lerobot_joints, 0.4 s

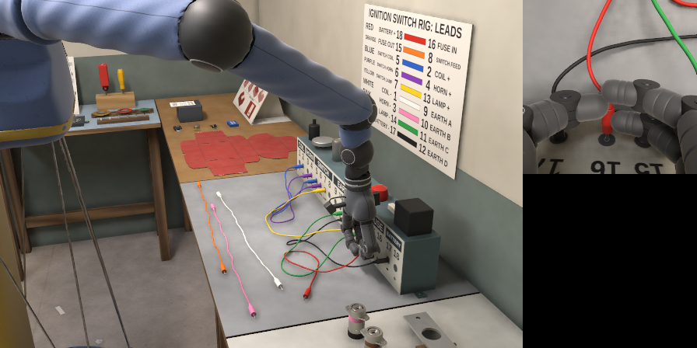R joints 89 52 -118 85 -57 -2 36, 812 -494 52, 9 -1 -100, 4 100 -1, 0, tips 0 -13 160, 15 2 160, -15 12 161. Torso joints 840. Base. Camera 274 -1563 737, 24 89 -37, 96 -27 -2
{"j1.pos": 88.9, "j2.pos": 51.8, "j3.pos": -118.3, "j4.pos": 84.7, "j5.pos": -57.0, "j6.pos": -2.0, "j7.pos": 36.1, "grip.pos": 0, "thumb_x.pos": 0.0, "thumb_y.pos": -12.7, "thumb_z.pos": 160.0, "index_x.pos": 15.2, "index_y.pos": 1.8, "index_z.pos": 159.6, "middle_x.pos": -15.2, "middle_y.pos": 11.8, "middle_z.pos": 161.2, "t1.pos": 840.3, "forward.pos": 0.0, "left.pos": 0.0, "turn_left.pos": 0.0}

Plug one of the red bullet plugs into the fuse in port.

{"j1.pos": 89.0, "j2.pos": 50.2, "j3.pos": -118.8, "j4.pos": 82.1, "j5.pos": -56.6, "j6.pos": -0.5, "j7.pos": 35.5, "grip.pos": 0, "thumb_x.pos": 0.0, "thumb_y.pos": 0.8, "thumb_z.pos": 150.9, "index_x.pos": 15.2, "index_y.pos": -6.7, "index_z.pos": 154.1, "middle_x.pos": -15.2, "middle_y.pos": -0.7, "middle_z.pos": 154.7, "t1.pos": 841.0, "forward.pos": 0.0, "left.pos": 0.0, "turn_left.pos": 0.0}
